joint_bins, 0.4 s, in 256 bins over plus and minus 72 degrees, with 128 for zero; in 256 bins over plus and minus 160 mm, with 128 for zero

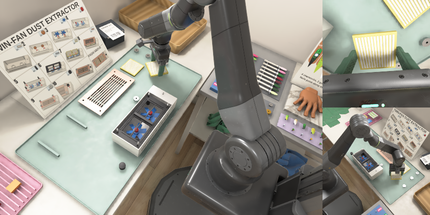R joints 24 51 82 0 47 -76, 523 -280 73, 1 0 -100, 78 -62 1, 83. Torso joints 470. Base. Camera 205 380 790, 21 -54 -82, -85 -51 12

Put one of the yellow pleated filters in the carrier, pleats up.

122 113 139 128 132 117 158 128 128 128 128
